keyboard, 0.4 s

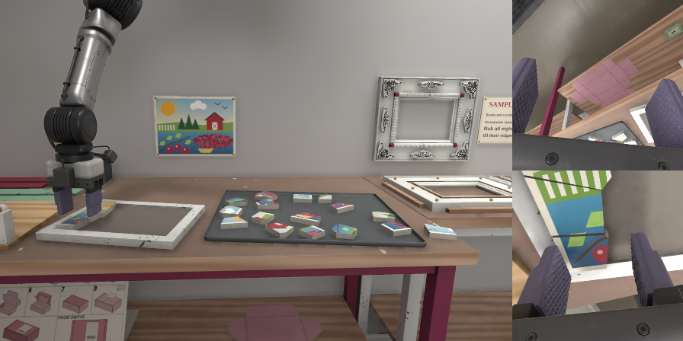R -368 236 691, 0 100 0, 99 0 -13, 54. L -257 16 270, 0 100 0, -70 0 71, 94. Base. Camera 292, 0 21 98, 100 -1 0

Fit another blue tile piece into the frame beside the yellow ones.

R> d92 r5 w9 q9 z11
